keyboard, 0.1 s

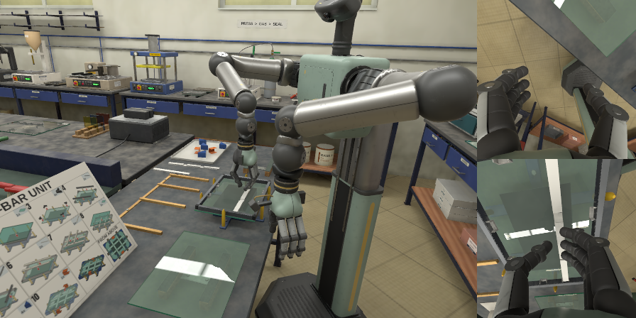R 37 499 1035, 0 100 0, 95 0 -33, 12, tips 0 -16 145, 23 14 146, 0 14 146, -23 14 147. L 125 467 645, 1 100 0, -30 1 95, 89, tips 0 54 145, 23 -52 147, 0 -53 147, -23 -52 147. Base. Camera 1456, 1 36 93, 100 -3 0

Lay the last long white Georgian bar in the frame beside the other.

R> a13 r2 w19 e4 x5 thumb 0 2 -1 index 0 -1 0 middle 0 -2 0 ring 0 -1 0
